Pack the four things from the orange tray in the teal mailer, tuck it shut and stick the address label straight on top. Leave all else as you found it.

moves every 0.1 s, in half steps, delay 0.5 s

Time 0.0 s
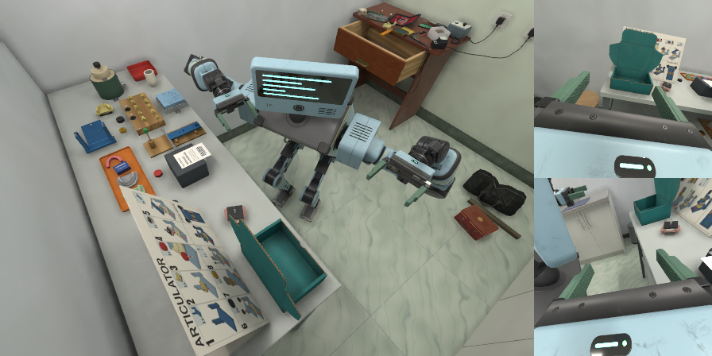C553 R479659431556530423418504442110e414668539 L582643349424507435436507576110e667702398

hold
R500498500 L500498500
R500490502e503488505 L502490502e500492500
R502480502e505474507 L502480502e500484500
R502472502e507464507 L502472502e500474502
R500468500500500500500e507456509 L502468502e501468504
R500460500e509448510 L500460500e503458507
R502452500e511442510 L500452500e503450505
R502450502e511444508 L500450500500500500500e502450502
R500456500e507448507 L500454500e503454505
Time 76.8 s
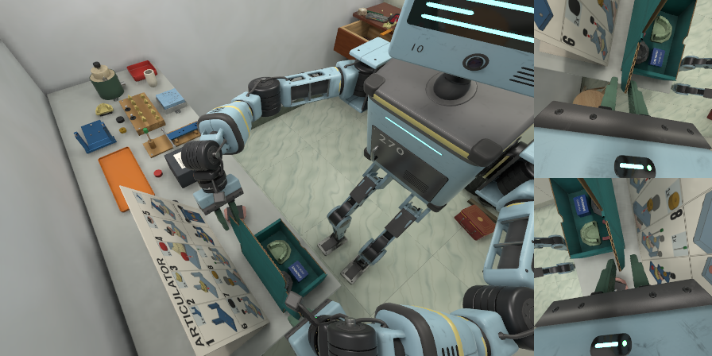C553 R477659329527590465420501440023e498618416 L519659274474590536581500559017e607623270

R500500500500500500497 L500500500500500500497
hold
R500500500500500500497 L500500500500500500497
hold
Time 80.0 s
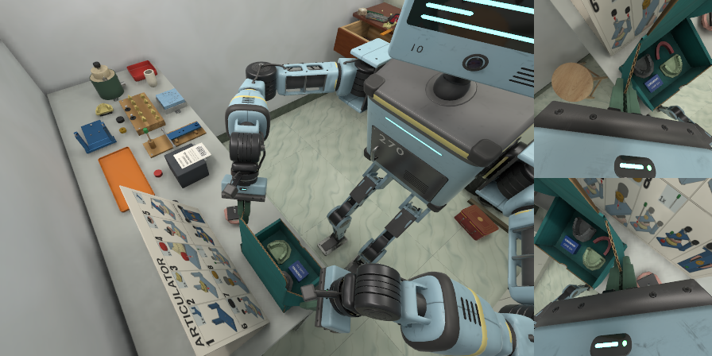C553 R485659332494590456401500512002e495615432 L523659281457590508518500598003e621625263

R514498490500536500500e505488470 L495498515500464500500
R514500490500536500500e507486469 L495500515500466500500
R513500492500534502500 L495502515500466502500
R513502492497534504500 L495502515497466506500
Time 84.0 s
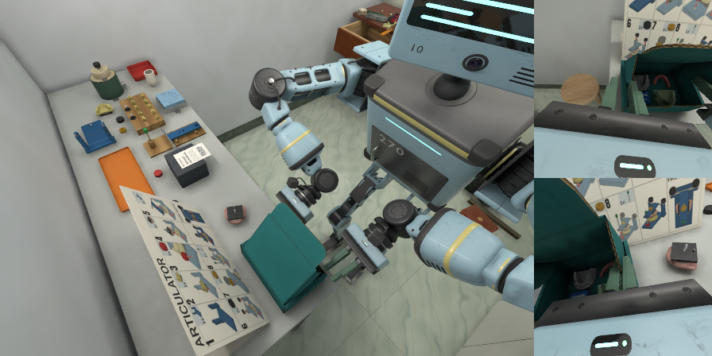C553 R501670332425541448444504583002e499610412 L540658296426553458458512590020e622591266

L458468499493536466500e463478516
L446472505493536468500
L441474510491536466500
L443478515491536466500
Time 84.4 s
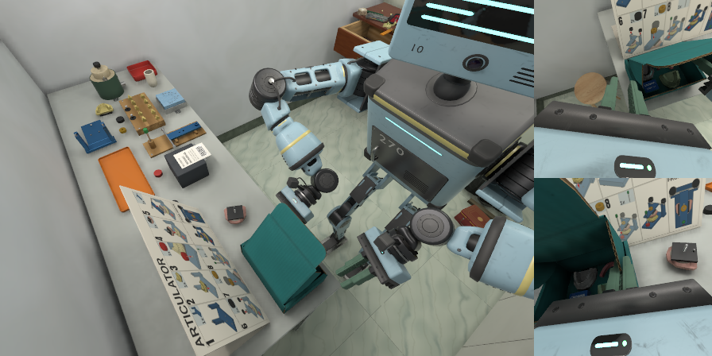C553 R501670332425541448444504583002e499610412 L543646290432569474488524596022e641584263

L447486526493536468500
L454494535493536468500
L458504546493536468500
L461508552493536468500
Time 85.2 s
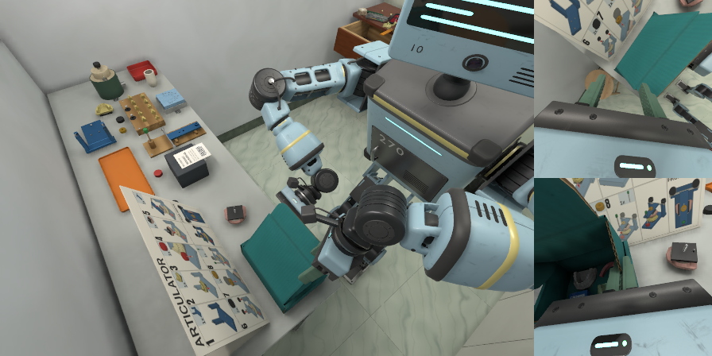C553 R501670332425541448444504583002e499610412 L521635296468595495555523581060e610579278

L491504515497508493500
hold
L500500498500500500500
hold
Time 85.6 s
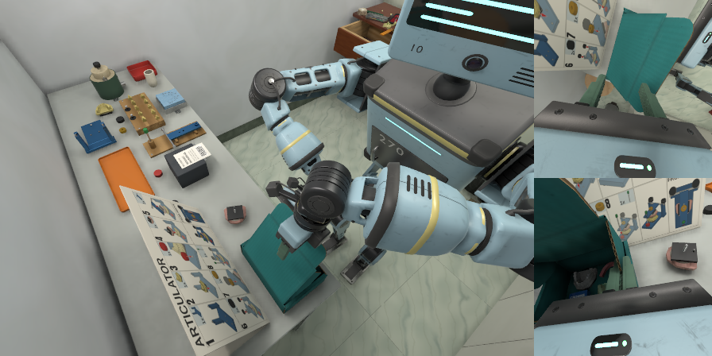C553 R501670332425541448444504583002e499610412 L514637307488599496576512564060e594583290

hold
L512510504
L521520508
L522526512
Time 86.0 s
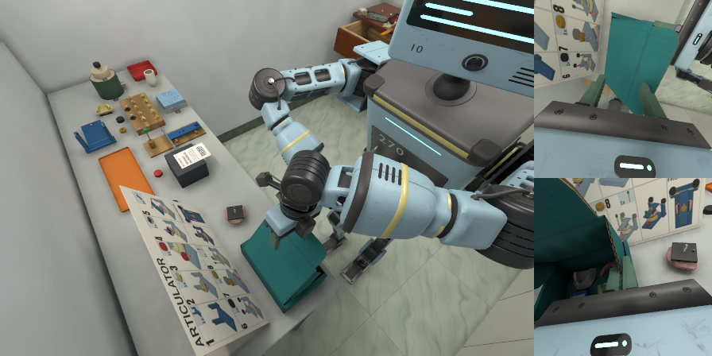C553 R501670332425541447444504583002e499610412 L513638310493600495580509559060e591583293

L520530513e510500488
L518536513e508500491
L516540513
L513544508
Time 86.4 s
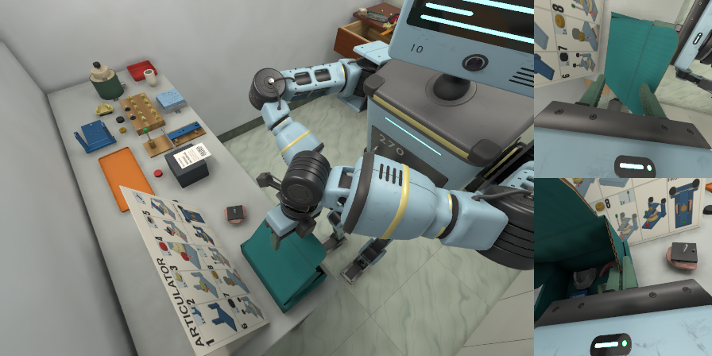C553 R501670332425541447444504583002e499610412 L514639311493600495580509559060e593583291

L507544505
L498542500
L489540492
L482538485
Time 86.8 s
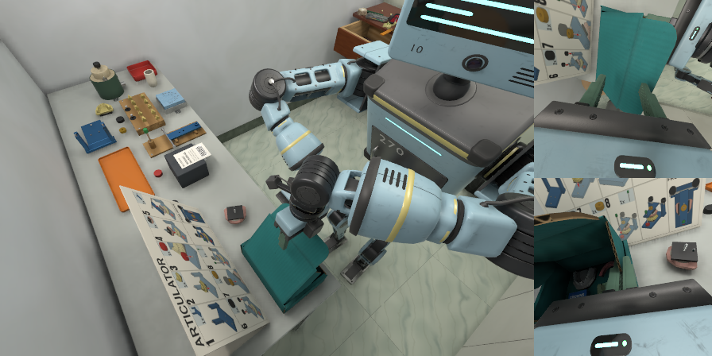C553 R501671332425541447444504583003e499611412 L518644313493600495580509559059e594583290

L479532482498500502495
R500498500 L484520487495500507500
L491508494490500512500
L494502497487500516495
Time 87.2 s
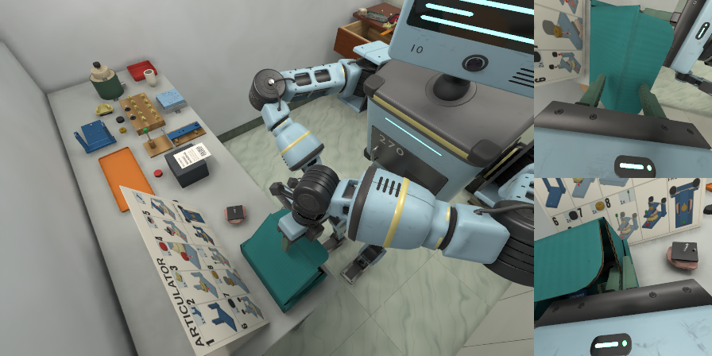C553 R501671332425540447444503583003e499611412 L519652314493600495580509559060e594586288

L496502497487498516500
L497502495487498516495
L497502495489500514500
L496502497494500509495
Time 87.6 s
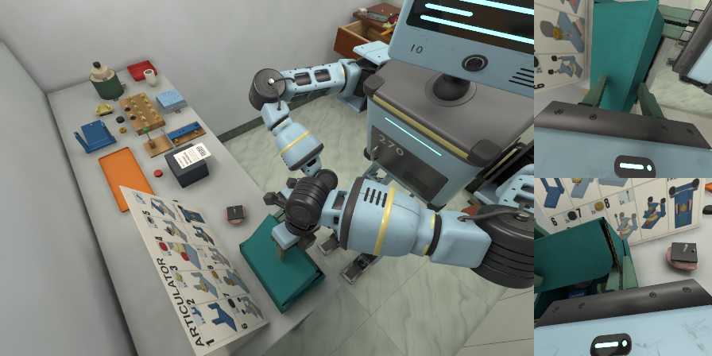C553 R500671331425541448444503583003e499610412 L516658312492599494580510559055e592590288

hold
L496500497498500502495
hold
R504500501498498502516 L498502500500500500497
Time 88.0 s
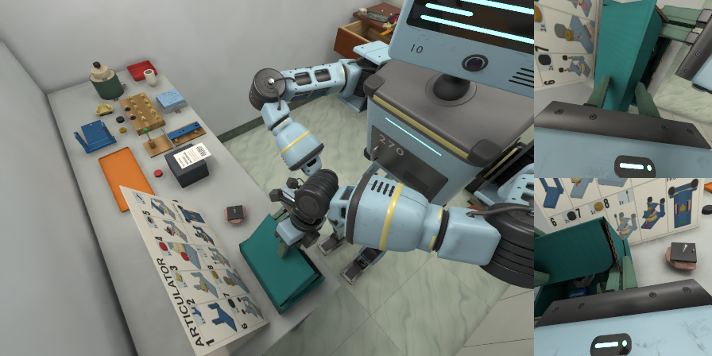C553 R500671332425542449445503583003e499610412 L516658311481597485578524558046e594586288

hold
hold
R500500502
hold
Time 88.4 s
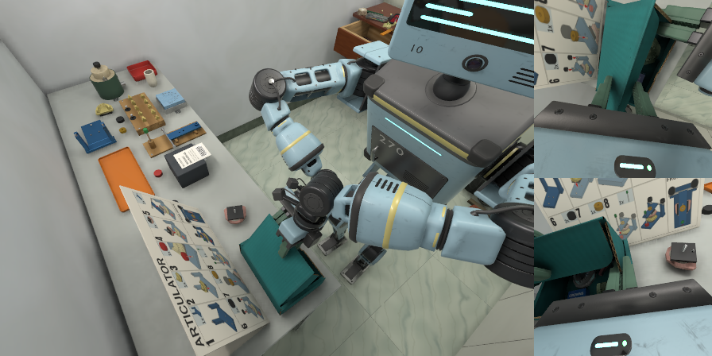C553 R500671331425542449445503583003e499610412 L515658311477596483577529557037e595585287

R500500500
L500500500
hold
hold
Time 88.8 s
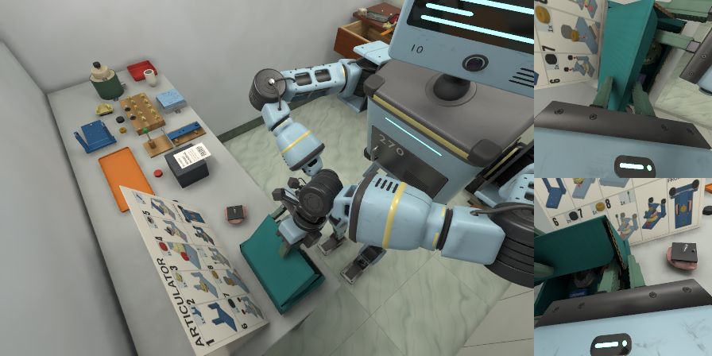C553 R501670331425541448444503583019e500610412 L515658311477596483577529557035e595586287

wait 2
R504498503
R520494515
R534486530498500498500
R528480537493502491500
R512474538489504482500e487486544
R490472537484506475500e483484568
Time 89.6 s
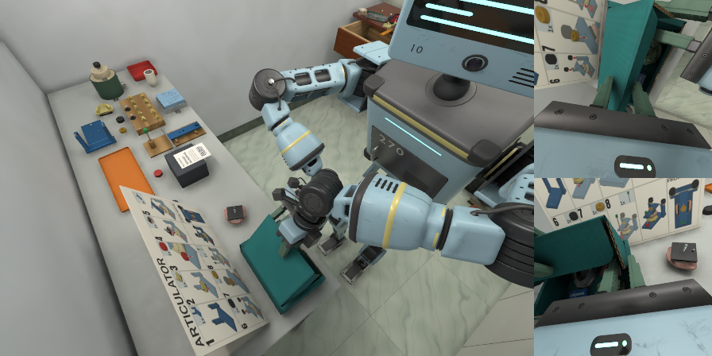C553 R501670332425541448444503583019e499610412 L515658311477596483577529557035e595586287

R472474532483506471500e482486586 L500502500498500502500
R467474529481506468500e484490595 L504510503492500509500
R467474527481506468522e488494597 L507520505487502516500
R467472527481506468500e497494593 L509524508484502522500
